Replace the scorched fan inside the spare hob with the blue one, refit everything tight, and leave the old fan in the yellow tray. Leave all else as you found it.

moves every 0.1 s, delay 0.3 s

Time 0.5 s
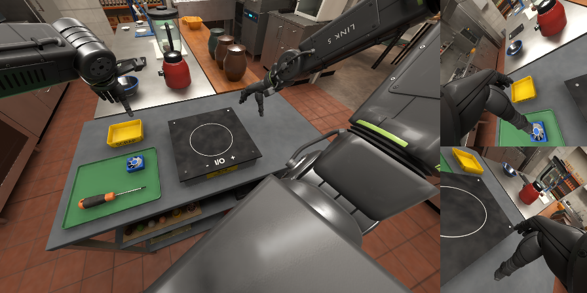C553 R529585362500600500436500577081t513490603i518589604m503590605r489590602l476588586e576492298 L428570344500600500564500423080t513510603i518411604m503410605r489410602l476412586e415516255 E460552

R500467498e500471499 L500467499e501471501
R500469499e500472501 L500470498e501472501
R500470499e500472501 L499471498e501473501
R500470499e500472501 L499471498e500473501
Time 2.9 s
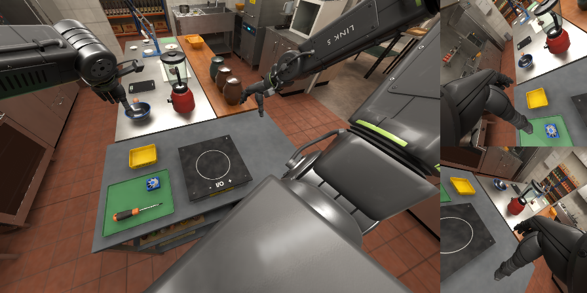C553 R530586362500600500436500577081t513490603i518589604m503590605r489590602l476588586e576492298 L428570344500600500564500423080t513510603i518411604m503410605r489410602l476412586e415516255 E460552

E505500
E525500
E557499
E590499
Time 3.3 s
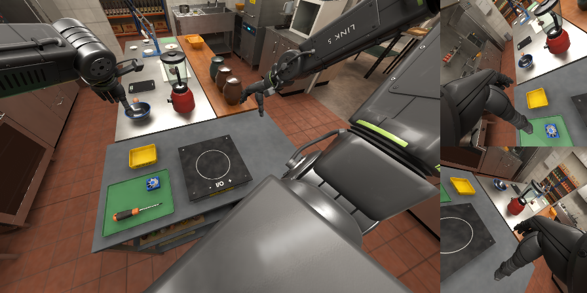C553 R530585361500600500436500577081t513490603i518589604m503590605r489590602l476588586e576492298 L428570344500600500564500423080t513510603i518411604m503410605r489410602l476412586e415516255 E460552

E615498
L499499498 E625498
E618499
E595499
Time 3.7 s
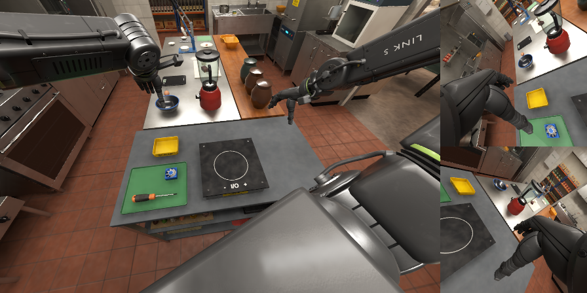C552 R562585350500600500457500591081t513490603i518589604m503590605r489590602l476588586e590492276 L459570359500600500543500410080t513510603i518411604m503410605r489410602l476412586e424516276 E474552

R499499499 E560499
hold
hold
hold
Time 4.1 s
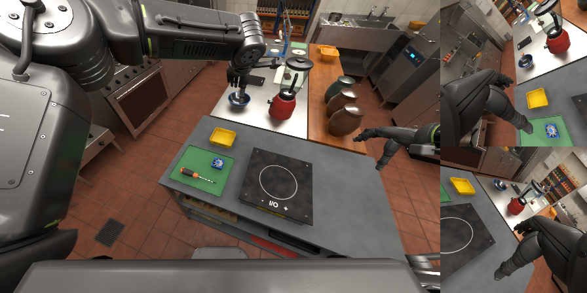C552 R610585307500600500504500600081t513490603i518589604m503590605r489590602l476588586e601492229 L522570363500600500496500400080t513510603i518411604m503410605r489410602l476412586e453516306 E502552

hold
hold
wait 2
R499499499501500500500
R499500501503502502500
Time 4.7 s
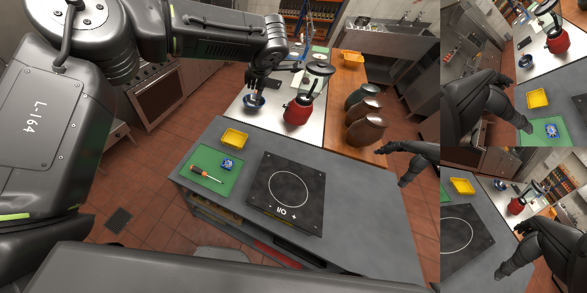C552 R614585300500600500511500599081t513490603i518589604m503590605r489590602l476588586e601492223 L531570361500600500489500401080t513510603i518411604m503410605r489410602l476412586e458516309 E506552

R500501503506504505500
R502504505509506508500
R503506508513508512500
R504510511516511515500
R503514515518514518500
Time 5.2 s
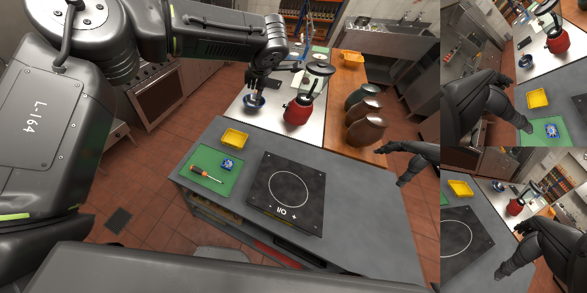C552 R615586301497600504513497599081t513490603i518589604m503590605r489590602l476588586e602493222 L531570361500600500489500401080t513510603i518411604m503410605r489410602l476412586e458516309 E506552

R501519519519516520500
R496525524519517523500e539564491
R490531529518518525500e540577495
R480538534516518526500e537586505
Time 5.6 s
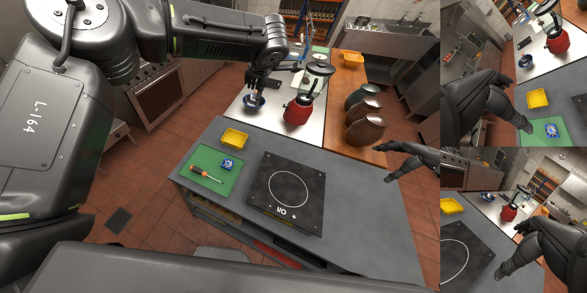C552 R616589306482596522527483595081t513490603i518589604m503590605r489590602l476588586e611503216 L531570361500600500489500401080t513510603i518411604m503410605r489410602l476412586e458516309 E506551

R467544539512517527500e531589518
R452548544507514526500e523591535
R434549549502511525500
R414548550497506522500e504584564
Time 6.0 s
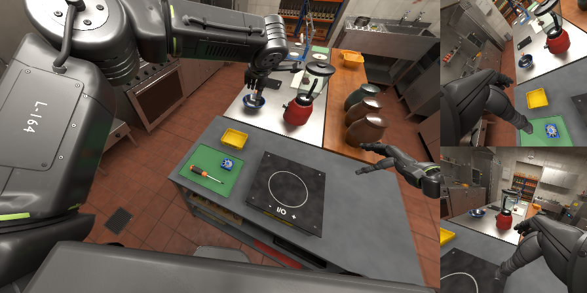C552 R612600316464581546551476583081t513490603i518589604m503590605r489590602l476588586e623526214 L531570361500600500489500401080t513510603i518411604m503410605r489410602l476412586e458516309 E506551

R397543548492501519500e492576577
R381536542489495513500e481562588
R371529533486489507500e469547596
R367522521485484500500e459530599
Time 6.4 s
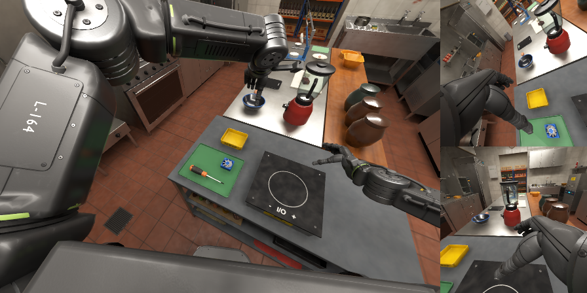C552 R591615332449568553565491575081t513490603i518589604m503590605r489590602l476588586e629554227 L531570361500600500489500401080t513510603i518411604m503410605r489410602l476412586e457516309 E506552

R370515508484480493500e450514598
R378510496485478486500e442500594
R392507485487476480500e437486586
R408506478490476475500e433477576
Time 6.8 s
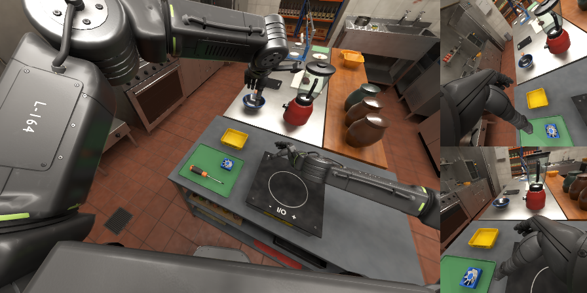C552 R551625342438569536557508582081t513490603i518589604m503590605r489590602l476588586e621572256 L531570361500600500489500401080t513510603i518411604m503410605r489410602l476412586e458516309 E506551

R427505474493477472500e432468565
R444504474495479470500e434466553
R460503476497481470500e437465542
R473502479499484471500e442467532
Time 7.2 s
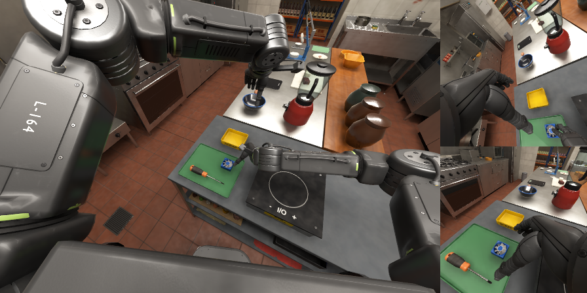C552 R518629338448585510537511592081t513490603i518589604m503590605r489590602l476588586e603570284 L531570361500600500489500401080t513510603i518411604m503410605r489410602l476412586e458516308 E506552

R483500483501487473500e448468524
R490499487502489477500e456472517
R495498491502492481500e466477512
R497498494501495486500
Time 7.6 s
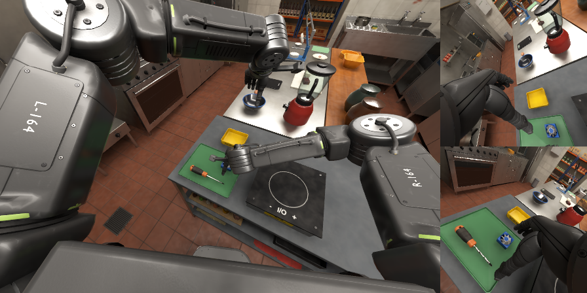C552 R506631330477597499519505598081t513490603i518589604m503590605r489590602l476588586e583560300 L531570361500600500489500401080t513510603i518411604m503410605r489410602l476412586e459516308 E506551

R499498496501497492500
hold
hold
hold
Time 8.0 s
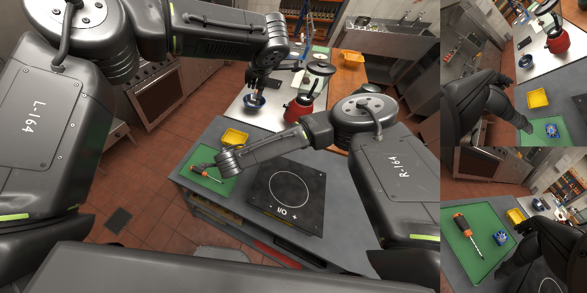C552 R505630328498600500511500599081t513490603i518589604m503590605r489590602l476588586e571551304 L531570361500600500489500401080t513510603i518411604m503410605r489410602l476412586e459516308 E506551

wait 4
R499499498
hold
hold
hold
L478505493500500493500
L456510488499500486500
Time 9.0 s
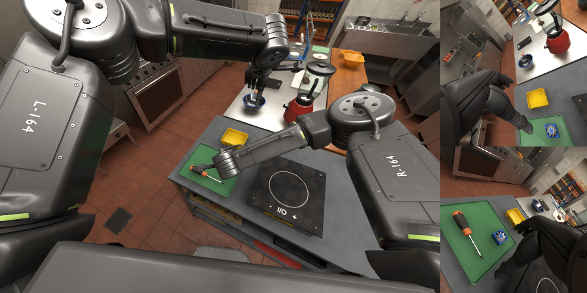C552 R505630327500600500511500599081t513490603i518589604m503590605r489590602l476588586e569551305 L531570361500600500489500401080t513510603i518411604m503410605r489410602l476412586e458516308 E506551

L437515483498500481500
R497499499500500499500 L429516480497500478500e404511492
L427518479497500478500e403518484
L428518478497500478500e405526476
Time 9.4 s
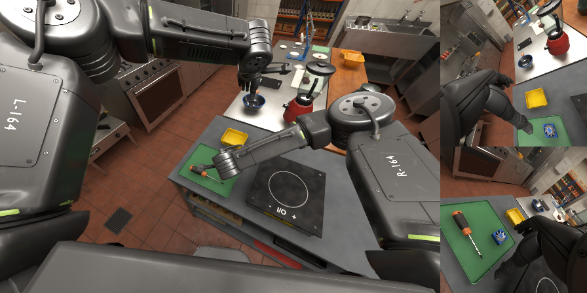C552 R504630327499600500511500599081t513490603i518589604m503590605r489590602l476588586e569551305 L524572359508600500489501401080t513510603i518411604m503410605r489410602l476412586e450516309 E506552

L430519477497500478500e408534468
L431519477497500478500e413540459
L431519478497500478500e419543450
L431519478498500478500e426544441
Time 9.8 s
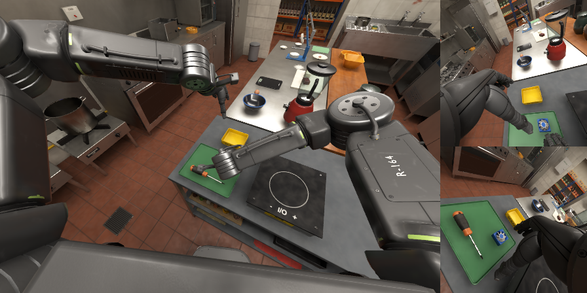C552 R505630327500600500511500599081t513490603i518589604m503590605r489590602l476588586e570551305 L502578354532595497490501401080t513510603i518411604m503410605r489410602l476412586e420520305 E506551

L431519479498500478500
L431519479498500478500
L432519479497500478500
L436518480498500479500
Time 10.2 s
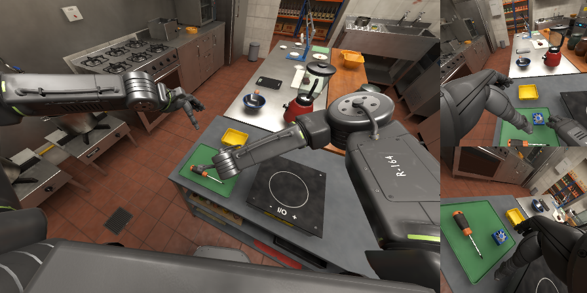C552 R505630327500600500511500599081t513490603i518589604m503590605r489590602l476588586e570551305 L481583347554584495490500401080t513510603i518411604m503410605r489410602l476412586e393534291 E506552

L454513486499499485500
L474506493
L491502497500500497500
hold
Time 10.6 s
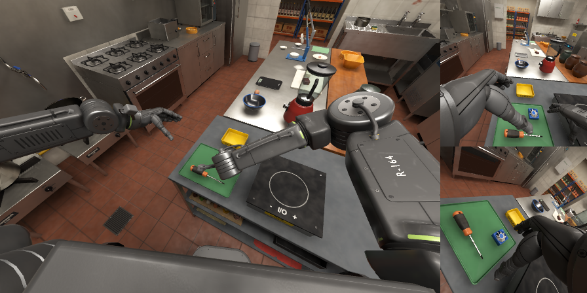C552 R505630328500600500511500599081t513490603i518589604m503590605r489590602l476588586e570551305 L460589341573568492489499401080t513510603i518411604m503410605r489410602l476412586e377547269 E506551

hold
hold
hold
hold
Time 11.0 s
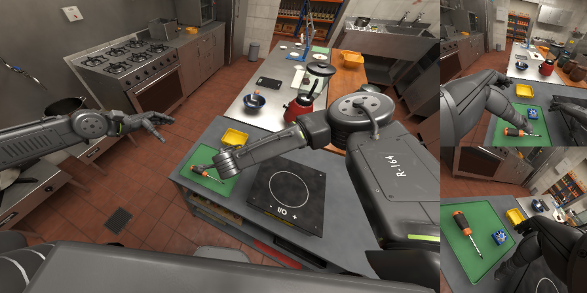C552 R505630328500600500511500599081t513490603i518589604m503590605r489590602l476588586e570551305 L455590340576565492490500401080t513510603i518411604m503410605r489410602l476412586e374551262 E506552

hold
L502498498
L503498497
hold
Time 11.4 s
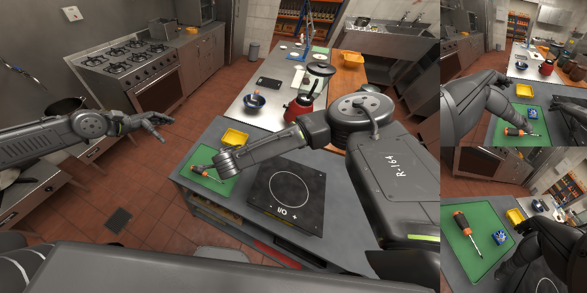C552 R505630328500600500511500599081t513490603i518589604m503590605r489590602l476588586e570551305 L455590340576565492490500401080t513510603i518411604m503410605r489410602l476412586e375551262 E506552

hold
hold
hold
hold
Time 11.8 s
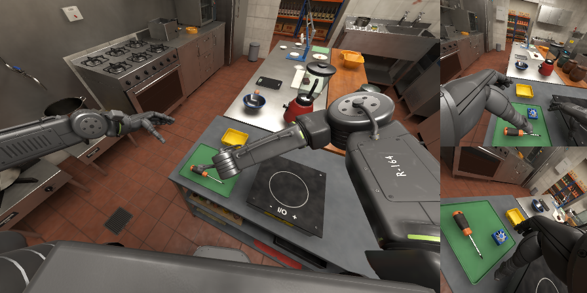C552 R505630328500600500511500599081t513490603i518589604m503590605r489590602l476588586e570551305 L456590340576565492490500401080t513510603i518411604m503410605r489410602l476412586e374551262 E506551

B500504495
B501514486
B501526474
B502536464
B503543456
